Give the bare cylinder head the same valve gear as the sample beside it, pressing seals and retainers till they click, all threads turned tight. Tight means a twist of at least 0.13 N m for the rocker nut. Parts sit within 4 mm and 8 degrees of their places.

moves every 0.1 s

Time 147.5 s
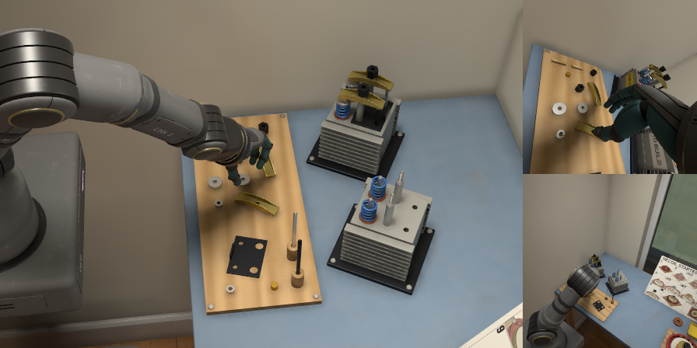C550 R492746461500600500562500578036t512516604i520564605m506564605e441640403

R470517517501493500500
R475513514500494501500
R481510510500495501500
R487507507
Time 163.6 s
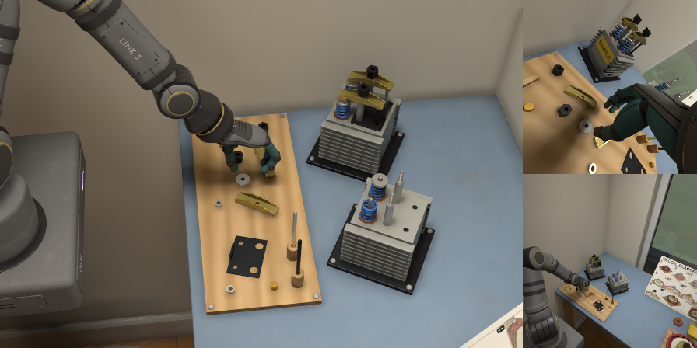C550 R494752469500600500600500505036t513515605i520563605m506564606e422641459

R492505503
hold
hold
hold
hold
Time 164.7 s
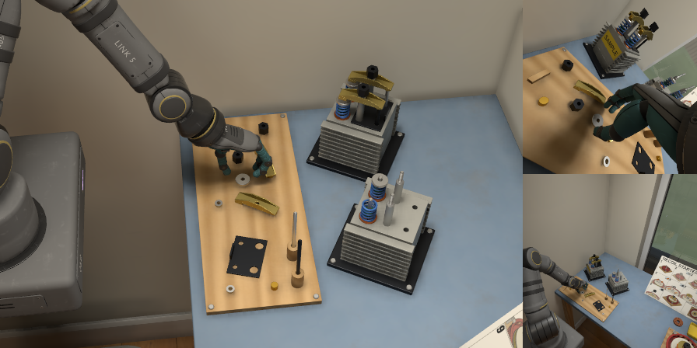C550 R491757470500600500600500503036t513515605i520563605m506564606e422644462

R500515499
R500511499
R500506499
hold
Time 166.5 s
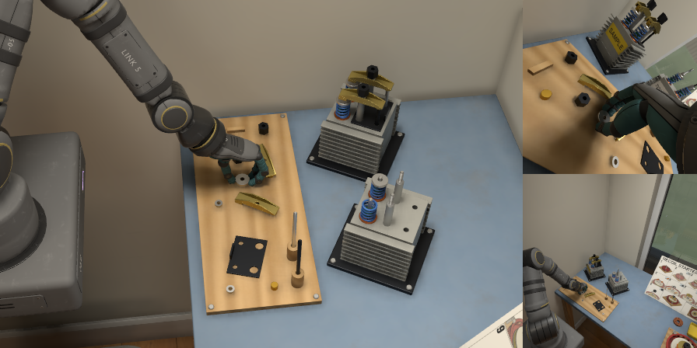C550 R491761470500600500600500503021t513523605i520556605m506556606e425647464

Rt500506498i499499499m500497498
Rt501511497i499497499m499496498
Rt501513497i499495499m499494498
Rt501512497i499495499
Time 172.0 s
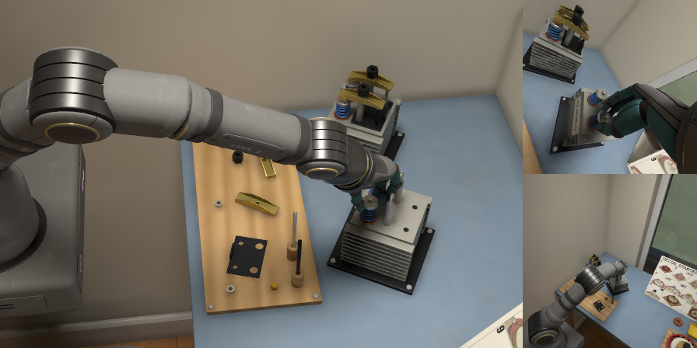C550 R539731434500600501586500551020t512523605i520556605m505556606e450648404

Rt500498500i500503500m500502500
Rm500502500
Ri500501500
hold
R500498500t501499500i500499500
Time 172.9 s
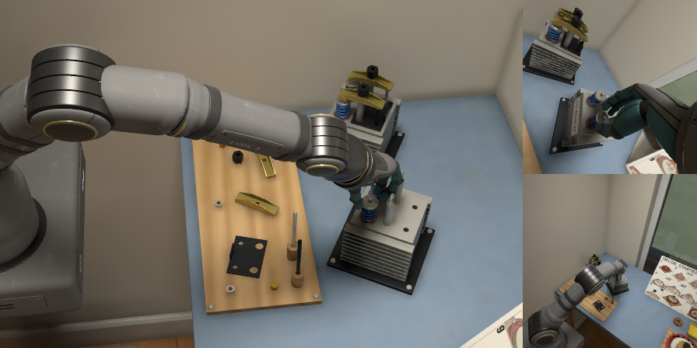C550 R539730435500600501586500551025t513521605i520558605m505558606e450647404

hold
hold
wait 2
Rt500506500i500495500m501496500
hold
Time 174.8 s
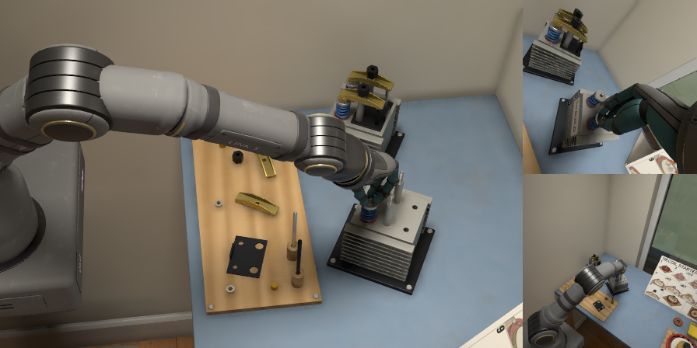C550 R539730435501600501586498550005t512530604i520547605m505547604e450647404

hold
R499511499
R499506499i500503501m500502502
R499501499t501502500
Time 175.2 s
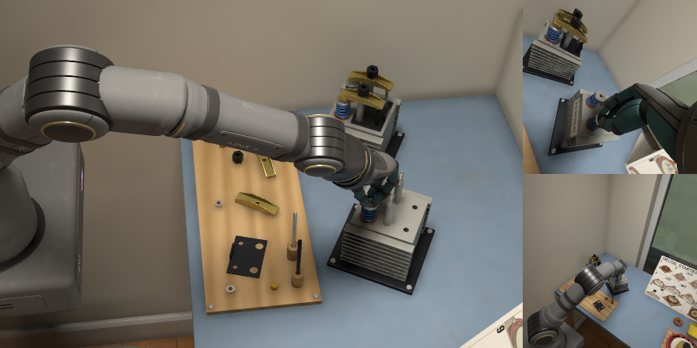C550 R539730435501600501586498551005t512529604i520547604m505547604e450647404

R499497499i500503502m500503502
R500496499
hold
Rt500499500i500499499m500500499
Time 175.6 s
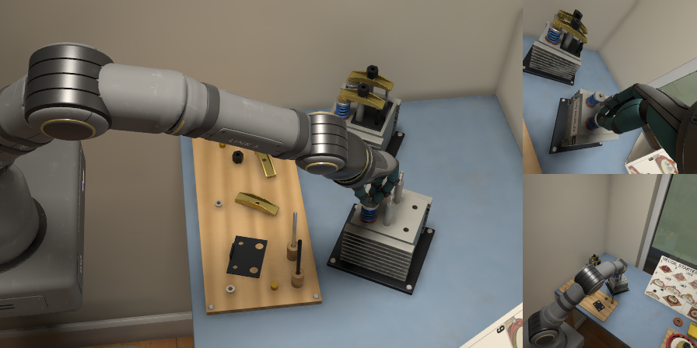C550 R539729435500600501586500551006t513531604i520550606m505550606e449647404

Rm500499499
Ri500499499
hold
R500499499t500494500i500505500m500505500
R500497499
R500494500
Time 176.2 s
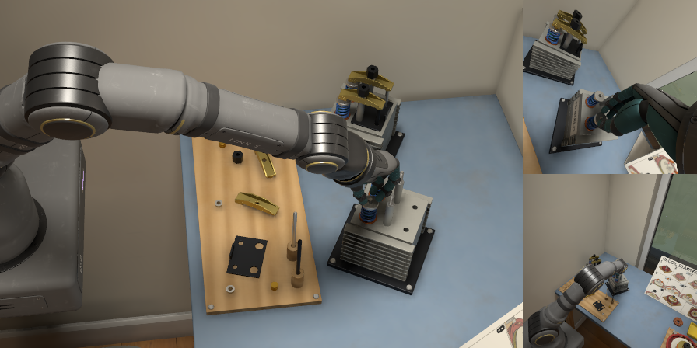C550 R539729434500600501586500551013t513527604i520552605m505552605e449647404

R500492500
R500492500
R500492500
R500494500
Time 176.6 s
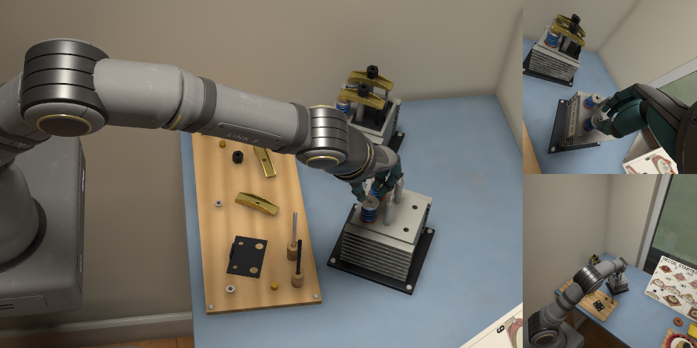C550 R539726434500600501586500551017t513525604i520554605m505554605e448646405

R500496500
R500498499
hold
hold
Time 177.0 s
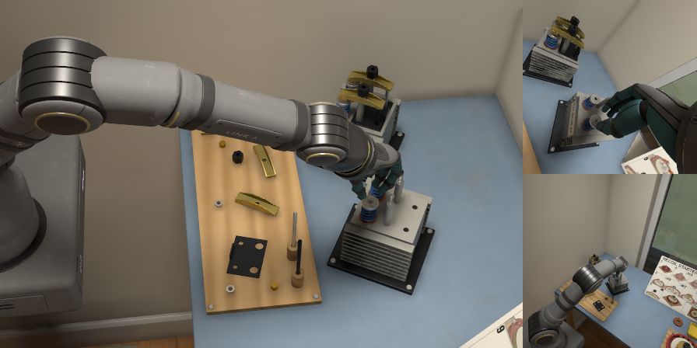C550 R539725434500600501586500551017t513525604i520554605m505554605e448645405

hold
hold
R500500500
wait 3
R499496500500498500500
R497494500500496500500
R495494499500493500500
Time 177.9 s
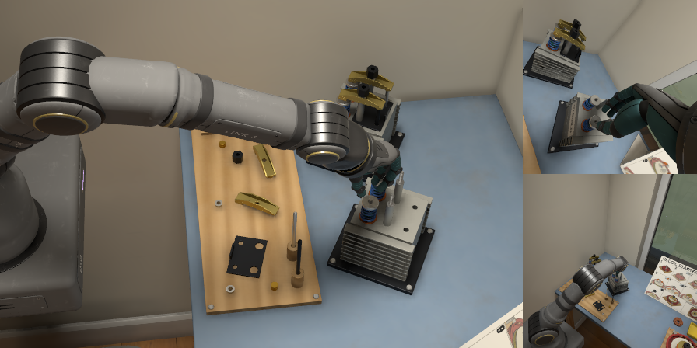C550 R538723435500600500585500553017t513525604i520554605m505554605e447645404

R493497499500490500500
R490500499500487500500
R488502499500484500500
R486503499500481500500
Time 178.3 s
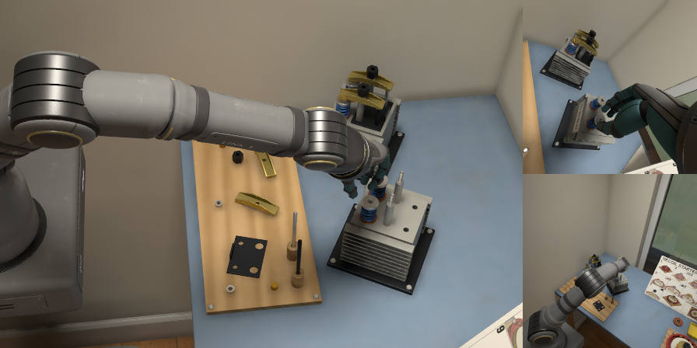C550 R535724434500600500575500567017t513524604i520554605m505554605e447646400

R486503499500479500500
R485504499500479500500
R485504498500479500500
R484504499500479501500
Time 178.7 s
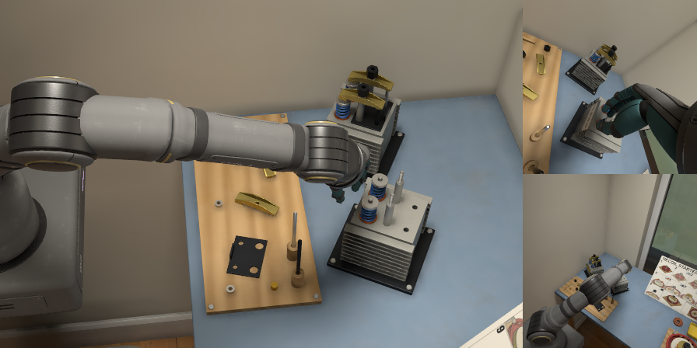C550 R529725434501600500555500584017t513524604i520554605m505554605e446649394

R484504499500478501500
R484504499500478501500
R485505499500478500500
R485504499500479500500
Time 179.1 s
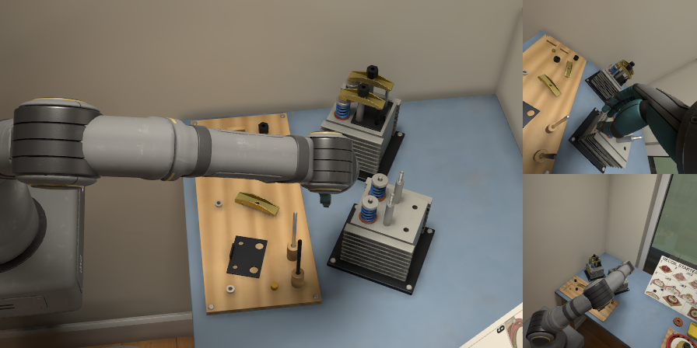C550 R524726434500600500533500594017t513524604i520554605m505554605e447652391

R485505499500479500500
R484504499500479500500
R484505499500478501500
R484504499500478501500
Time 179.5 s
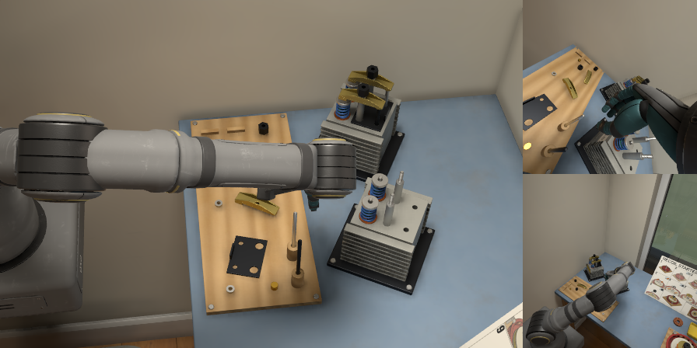C550 R518728434500600500504500600017t513524604i520554605m505554605e448655389

R485505499500479501500
R485504499500479500500
R485505499500479500500
R485505500500478500500
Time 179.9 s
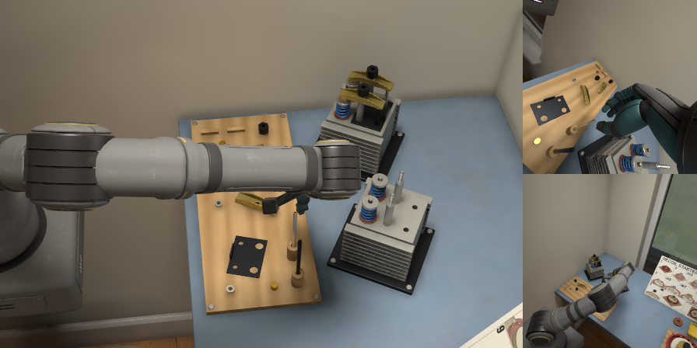C550 R512730433501600500477500597017t513524604i520554605m505554605e450658388

R484506499500478500500
R484507500500479501500
R484509499500479501500
R485512500500479501500
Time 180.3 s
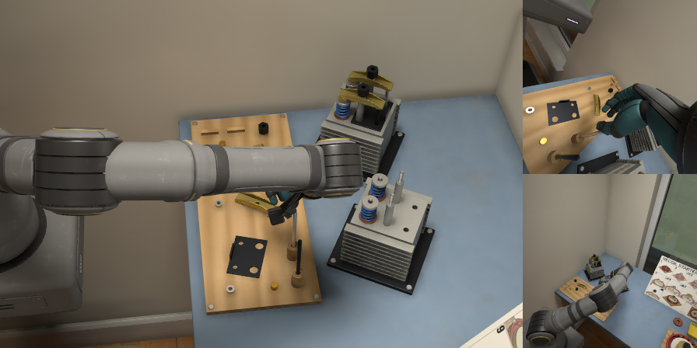C550 R507733433500600500452500588017t513524604i520554605m505554605e452660388

R485515499500478500500
R484516499500478500500
R484516499500479500500
R484517499500479500500
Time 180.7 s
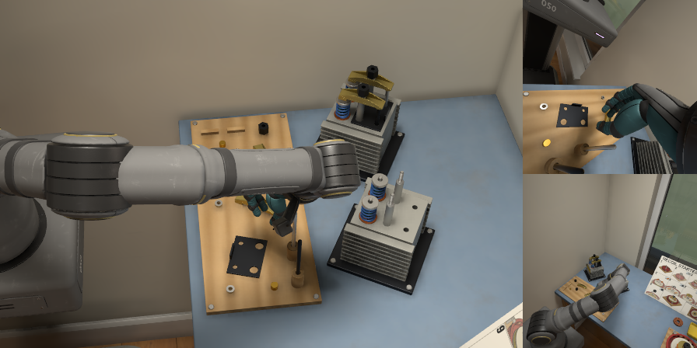C550 R501739433500600501431500572017t513524604i520554605m505554605e454662389

R485517499499479500500
R484517499499478500500
R485517500500479500500
R485516499500479500500
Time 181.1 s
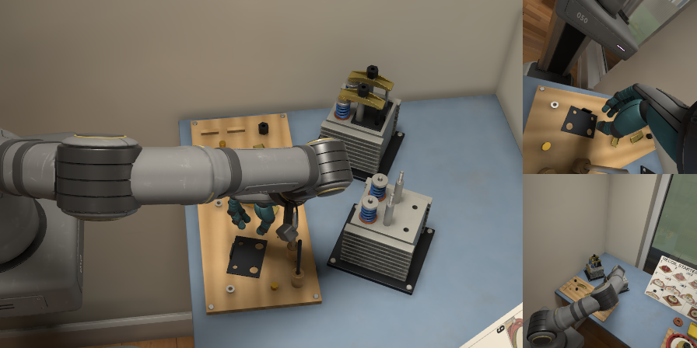C550 R495745433500600500414500551017t513524604i520554605m505554605e456665390

R485516499500480500500
R486514499500481500500
R488513500500484500500
R490511500500486500500
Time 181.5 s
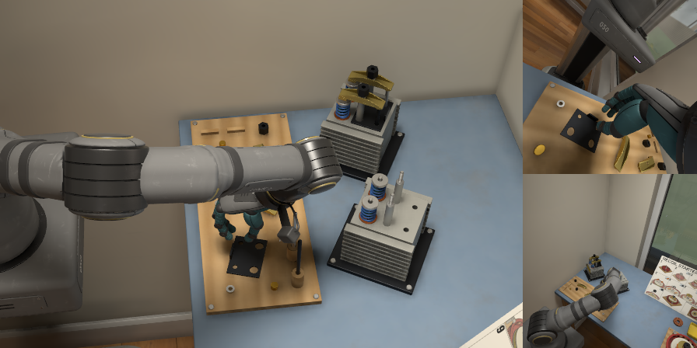C550 R491750433500600501405500531017t513524604i520554605m505554605e457666392

R492509500500489500500
R494506499500491500500
R496504499499494500500
hold
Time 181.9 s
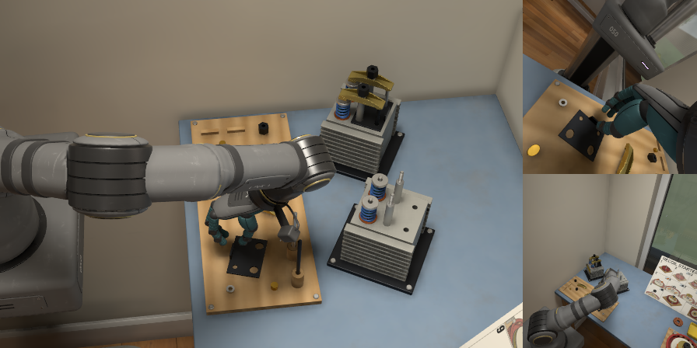C550 R488753433500600500402500520017t513524604i520554605m505554605e458667393

R498502500500498500500
hold
hold
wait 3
R500505500
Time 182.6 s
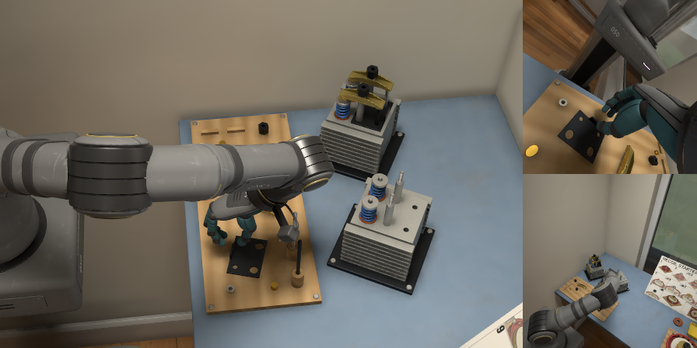C550 R488753433500600500402500519017t513524604i520554605m505554605e458667393

R500511500
R499515500
R499515500
R500512500
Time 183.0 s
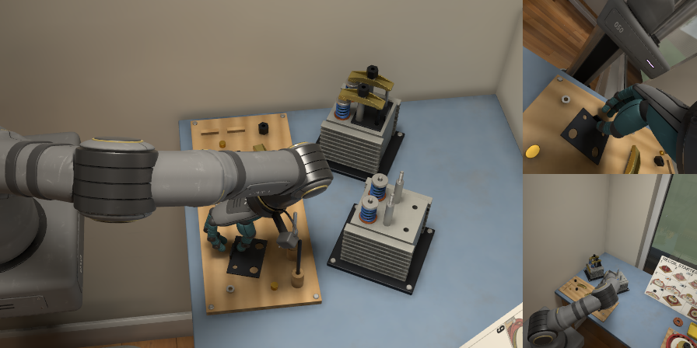C550 R488757433500600500402500519017t513524604i520554605m505554605e459669393

R500510500
hold
hold
hold
Rt500503500i500498500m500497500
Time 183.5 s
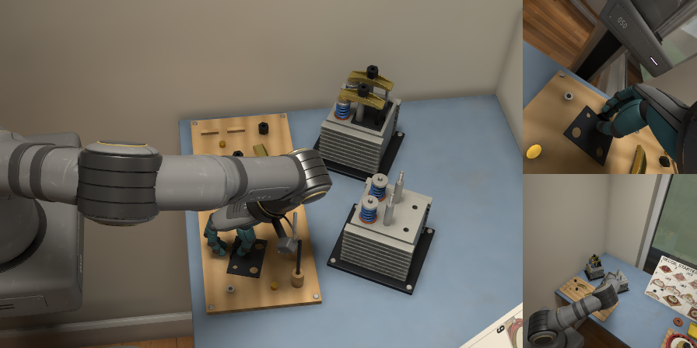C550 R488760433500600500402500519017t513524604i520554605m505554605e460671393

Rt500505500i500496500m500495500
Rt500505500i500496500m500495500
Rt500505500i500495500m500495500
Rt500504500i500495500m500495500
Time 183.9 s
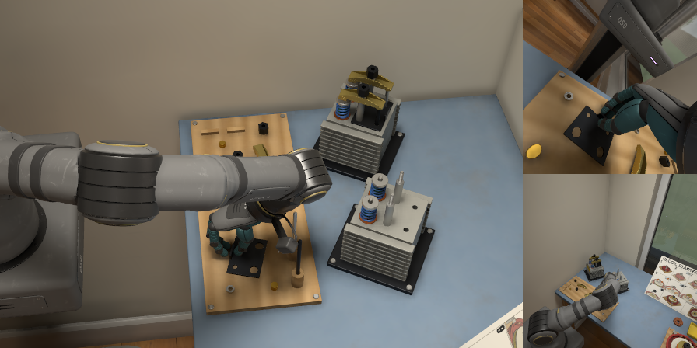C550 R488760433500600500402500519006t513530604i520549605m505548605e460671393

Rt500504500i500495500m500495500
Rt500504500i500495500m500494500
Rt500505500i500495500m500499500
Rt500504498i500498499m500498498
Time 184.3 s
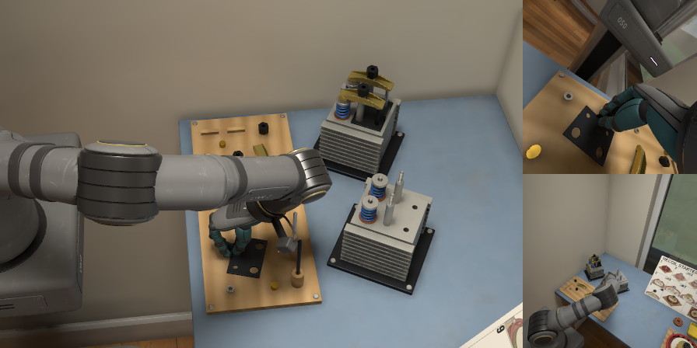C550 R488760433500600500402500519000t513532605i520545606m505545606e460671393

Rt501512495i499495497m499495496
Rt502518492i497492496m499491495
Rt502519492i498492496
R500500500i498491496m500491496
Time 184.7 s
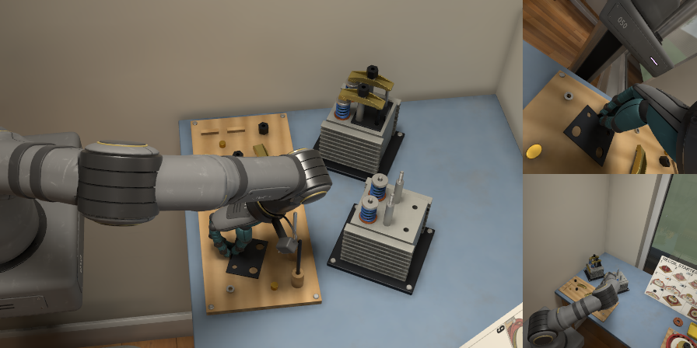C550 R488760433500600500402500519000t513534604i520544606m505544605e460671393

Ri498491496
hold
hold
R500494500
R500488499
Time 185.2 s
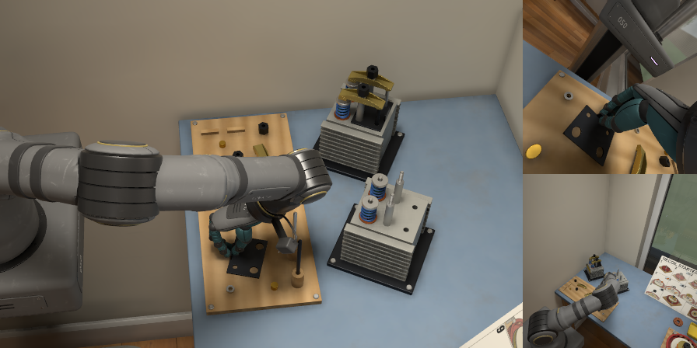C550 R488760433500600500402500519000t513533604i520544605m507544605e460671393

R501481499500501500500
R502475499500503500500
R505468500500506500500
R507462500500509500500
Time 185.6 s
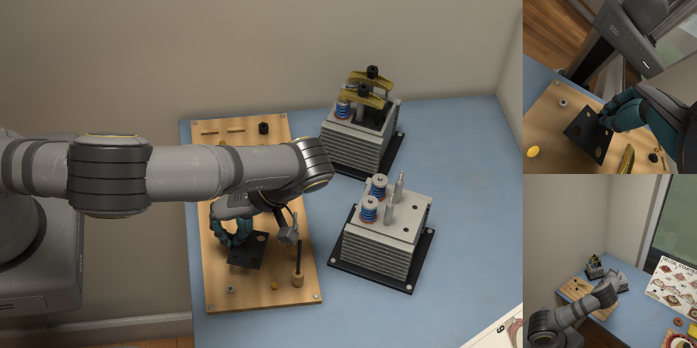C550 R489752433500600500403500522000t513533604i520544605m507544605e458666393

R508456500500511500500
R510452500500513500500
R511452500500516501500
R514456500500519501500e490487497
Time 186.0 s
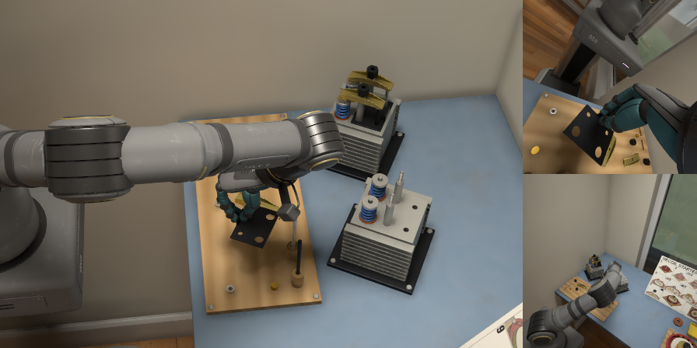C550 R492735433501600500407500537000t513533604i520544605m507544605e453659392

R515468499500520501500
R516479499500521500500
R516489500500522500500
R516493500500522500500
